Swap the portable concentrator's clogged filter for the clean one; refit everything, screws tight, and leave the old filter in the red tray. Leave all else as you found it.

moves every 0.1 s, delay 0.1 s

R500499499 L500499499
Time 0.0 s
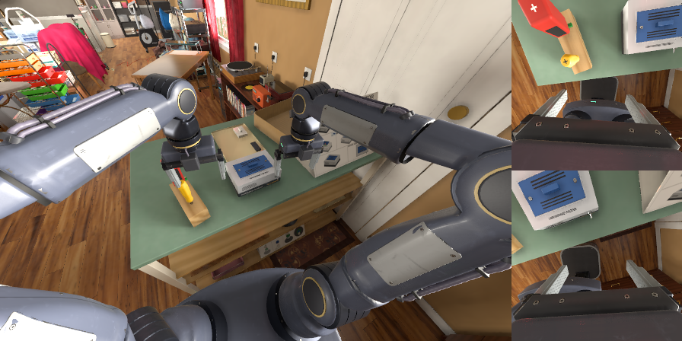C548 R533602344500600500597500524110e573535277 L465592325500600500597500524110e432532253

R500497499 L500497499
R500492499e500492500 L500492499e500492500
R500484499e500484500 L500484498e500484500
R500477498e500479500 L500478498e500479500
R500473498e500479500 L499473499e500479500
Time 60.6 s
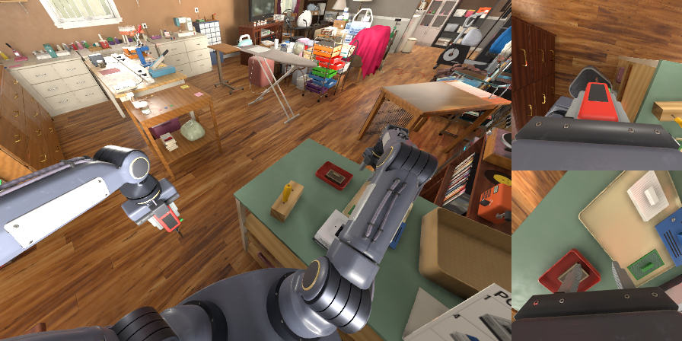C548 R636656383500600500511500401057e593574321 L438617308500600500566500575042e421534235

R524498480500519500500
R523499480500519500500
R523499480500519500500
R523499481500519500500
R523499481500518499500
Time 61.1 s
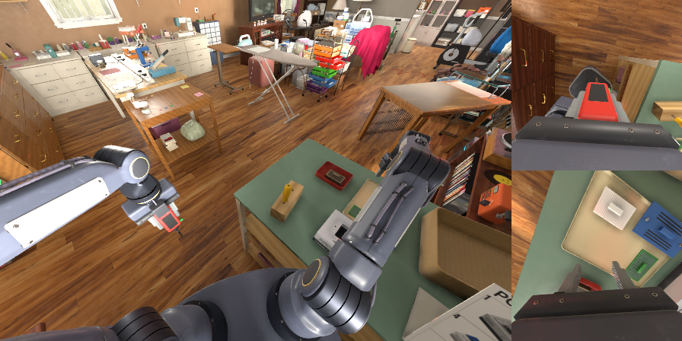C548 R649656373500600500476500403057e598575318 L438617308500600500566500575042e421534235

R524499480500519499500
R524498480500519500500
R523498481501518500500
R523499480500519500500
R522501481500519500500
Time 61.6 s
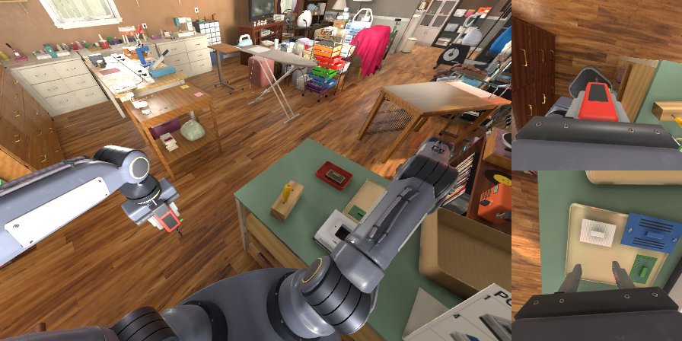C548 R661656364500600500444500417057e603578315 L438617308500600500566500575042e421534235

R520505484500518500500
R515512487500513500500
R511517490500507499500
R506516494500503499500
R501513497
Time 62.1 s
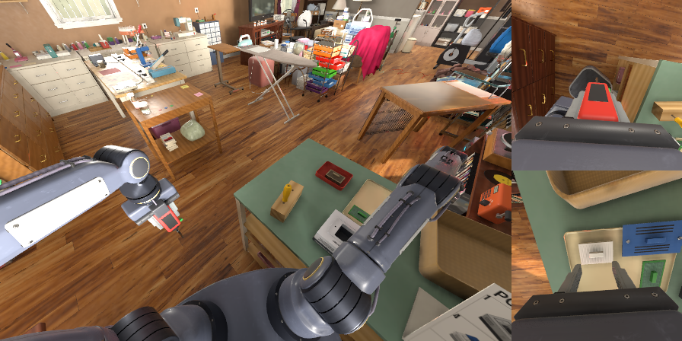C548 R669662358500600499428500430057e607584314 L438617308500600500566500575042e421534235

R500512499
R499511499
R499508499
R499506499
hold
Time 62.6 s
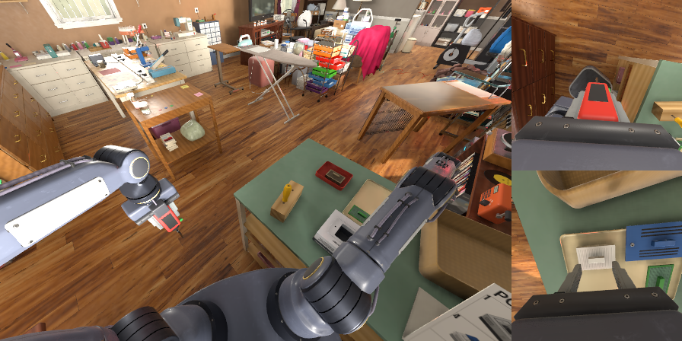C548 R669668358500600499428500430057e608587315 L438617308500600500566500575042e421534235

hold
hold
R500507498501500500500
R501515497
R501517497
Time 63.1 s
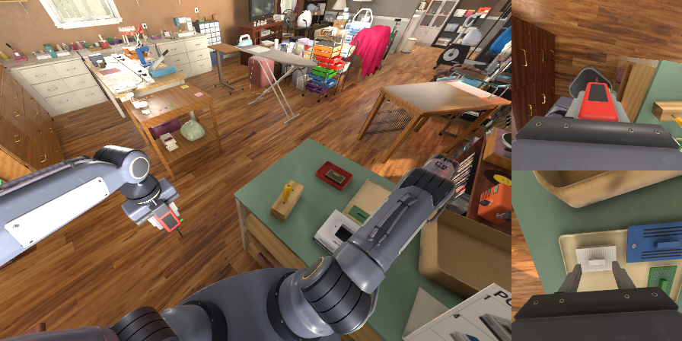C548 R670672358500600500429500430057e609589315 L438617308500600500566500575042e421534235

R500512499
R499508499
R499504499
hold
hold
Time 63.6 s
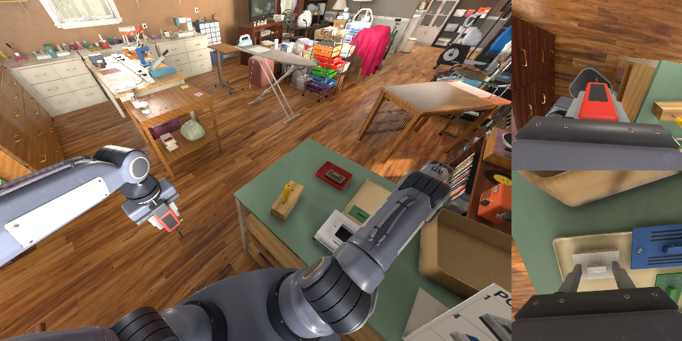C548 R670676357500600500428500430057e609591315 L438617308500600500566500575042e421534235

hold
R499499499500500500467
hold
hold
hold
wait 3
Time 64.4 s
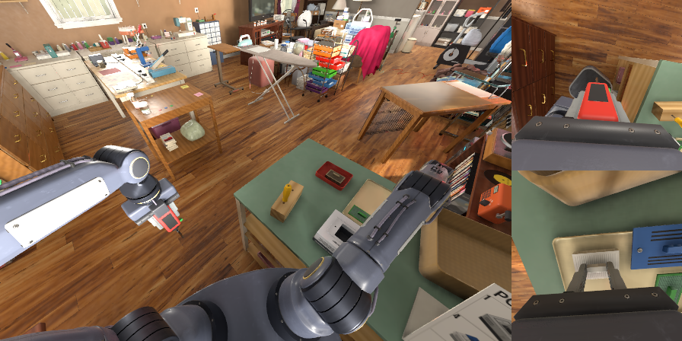C548 R670676358500600500429500430035e609591315 L438617308500600500566500575042e421534235

hold
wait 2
R500485499
R499470499
R496456498
R491452496
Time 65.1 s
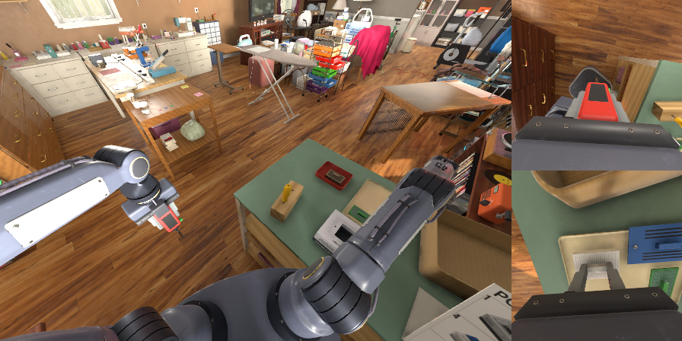C548 R669666357500600500429500430035e607585314 L438617308500600500566500575042e421534235

R484454495500496500500
R477463494500491500500
R470474492500486501500
R467482491500483501500e484465484
R463489490500482500500
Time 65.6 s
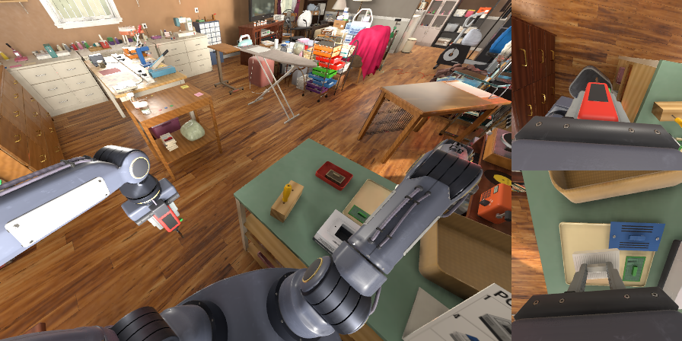C548 R657649354500600501443500418035e599565308 L438617308500600500566500575042e421534235

R459492489500482500500
R457494490500482500500
R457494490500481500500
R458494489500482501500
R458494488500482501500
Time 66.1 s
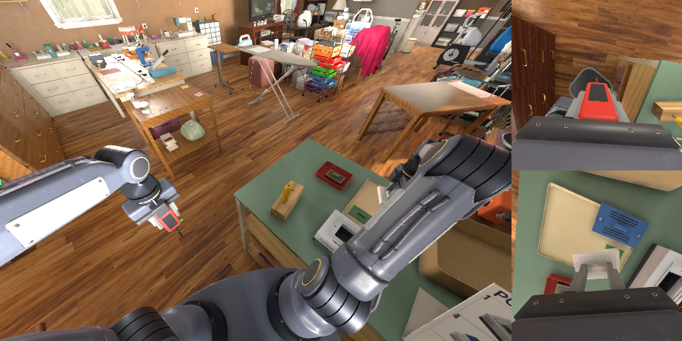C548 R635646349500600501474501403035e589549298 L438617308500600500566500575042e421534235

R458495489499482500500
R457495490499482500500
R457494489500482500500
R457494488500482500500
R457494488500481500500
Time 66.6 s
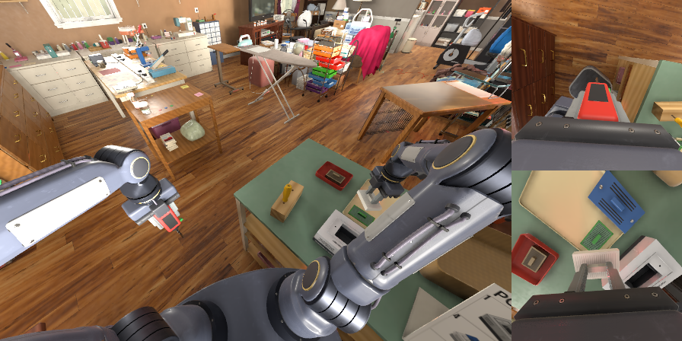C548 R612644344500600501507501400035e581540287 L438617308500600500566500575042e421534236

R457495489500481501500
R457495490500482501500
R457494489500482500500
R458494489500482500500
R457495489500481501500
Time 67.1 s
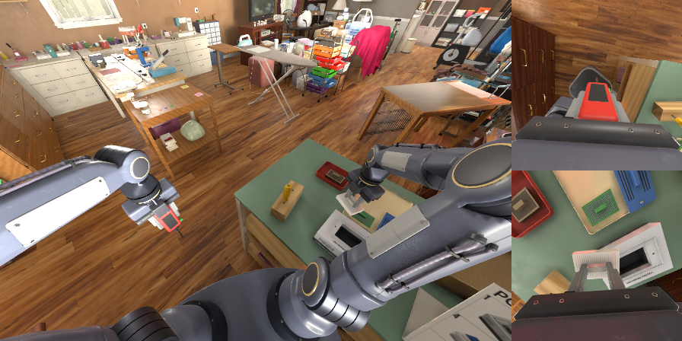C548 R590641339500600501541501409035e575536277 L438617308500600500566500575042e421534236

R458495489500482501500
R457495489500482500500
R458494489500482500500
R457495489499481500500
R457495489499481500500
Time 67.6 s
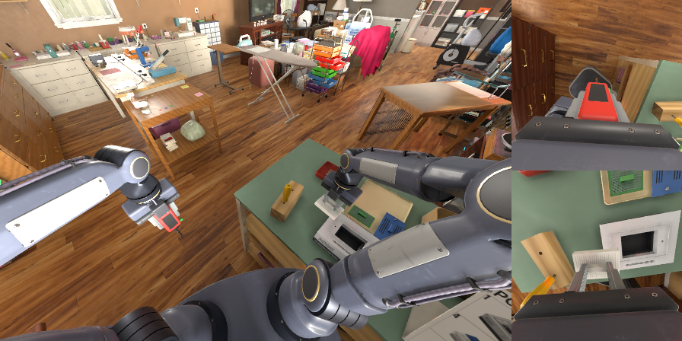C548 R567639333500600501569500428035e574534270 L438617308500600500566500575042e421534236

R458495489500482501500
R459495489500482501500
R459495490500483501500
R462495491500484500500
R469496492500487500500
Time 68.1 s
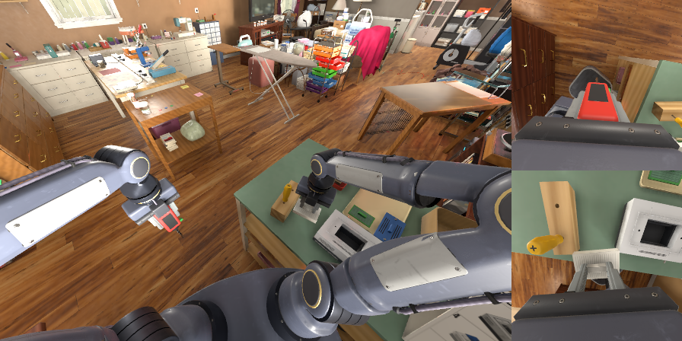C548 R546636328500600500589500454035e574534269 L438617308500600500566500575042e421534236

R478497494500490501500
R485498495500493501500
R493499497
R498499498500499500500
hold
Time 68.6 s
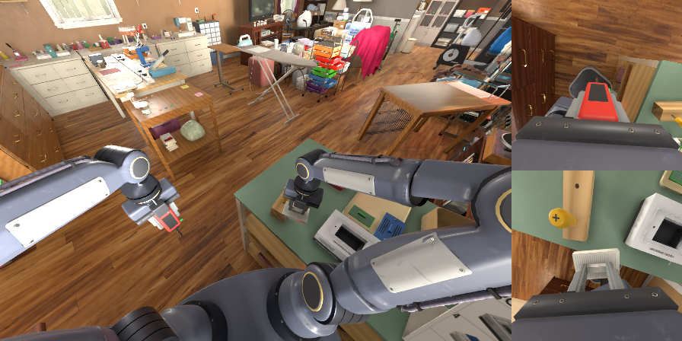C548 R538636326500600500593500464035e574535270 L438617308500600500566500575042e421534236

hold
hold
hold
R501500500
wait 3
B500500498
B500500491
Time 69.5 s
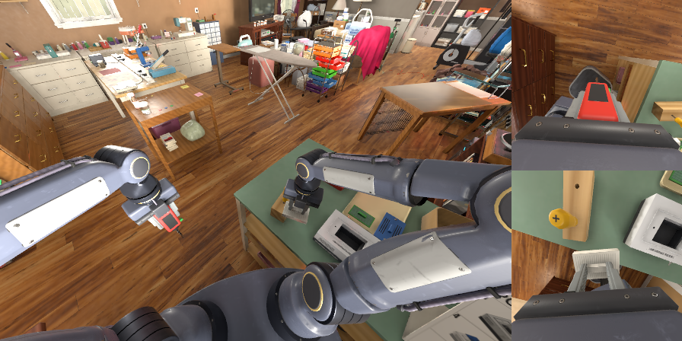C548 R539636327500600500593500464035e574535271 L438617308500600500566500575042e421534236

B500501481
B501501470
R500500499 B501501460
B501501451
B501501443
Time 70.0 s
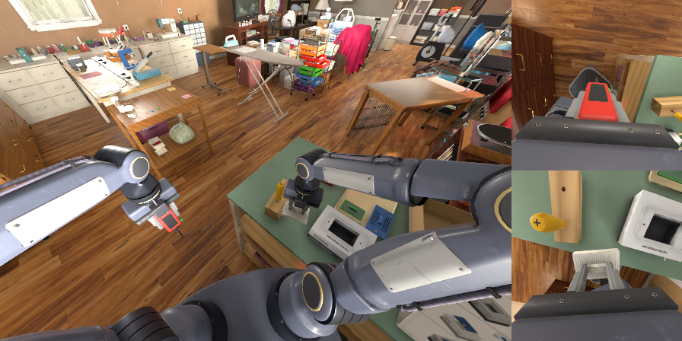C548 R539636327500600500593500464035e575535269 L438617308500600500566500575042e421534237

B502501436
B502502429
B502502424
B502502423
B502502419
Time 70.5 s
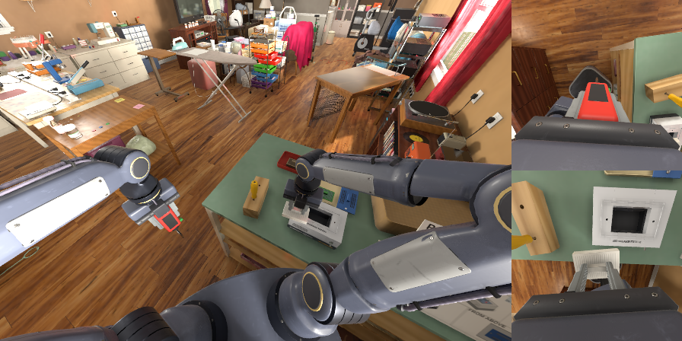C548 R539636327500600500593500464035e575535269 L438617308500600500566500575042e421534238

B502502418
B502502418
B502502419
B502502425
B502501431
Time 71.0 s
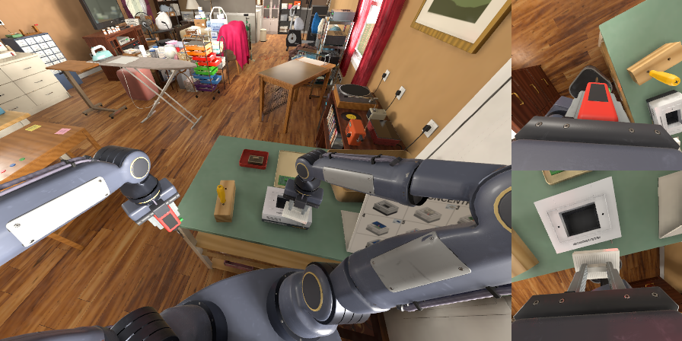C548 R539636327500600500593500464035e575535269 L438617308500600500566500575042e421534238

B502501436
B501500440
B500500448
B501500459
B501500469
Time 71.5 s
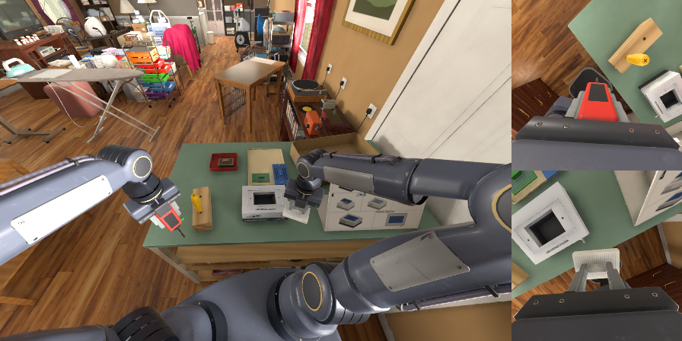C547 R540636328500600501593500464035e576535273 L440617310500600500566500575042e424534241

B501501481
B500501491
hold
hold
hold
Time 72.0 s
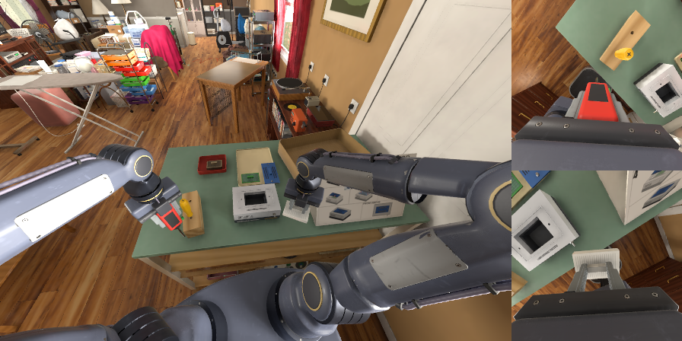C547 R540636329500600501593500464035e576535274 L440617310500600500566500575042e424534240

R497503505500499500500
R492505508500497500500
R486507514500494500500
R479510519500491500500
R472513525500489500500
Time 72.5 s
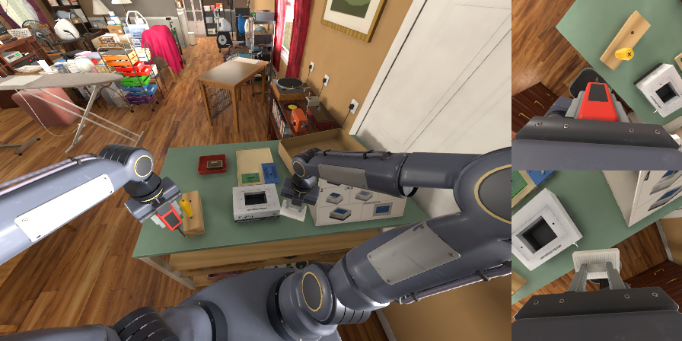C547 R535638333500600501595500470035e574536285 L440617310500600500566500575042e424534240

R467515529500487500500
R464517532500486500500
R463517532500486501500
R463517531500486501500
R465516530500486500500
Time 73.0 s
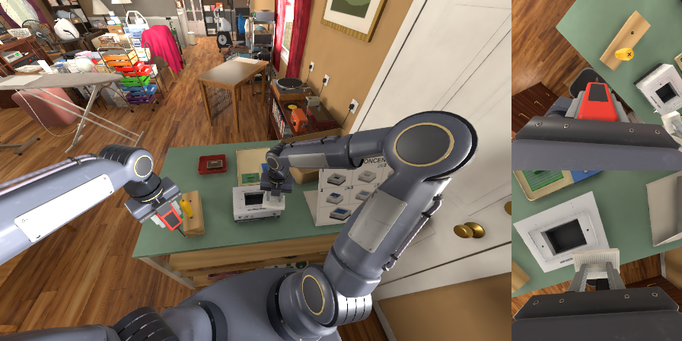C547 R517646347500600500600500493035e566544310 L440617310500600500566500575042e424534239

R470514527500488500500
R476511522500490500500
R484508515501493501500
R491506510501496501500
R496507506
